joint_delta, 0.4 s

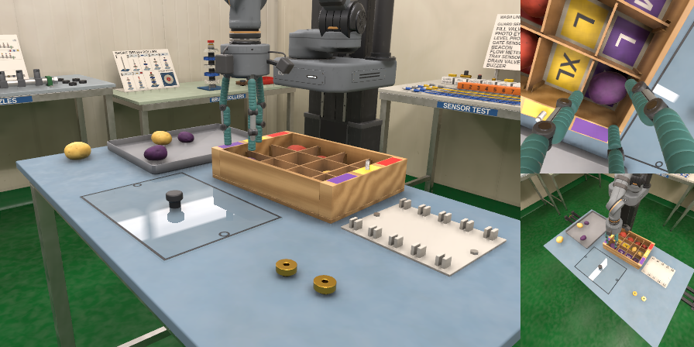R joints -76 62 43 88 -14 56 19, 507 258 94, 1 1 -100, 35 94 1, 65. Torso joints 796. Base. Camera 1081 1015 336, -60 -74 -32, -78 63 0

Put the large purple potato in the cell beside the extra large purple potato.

R582518467512492529392500 B500500500
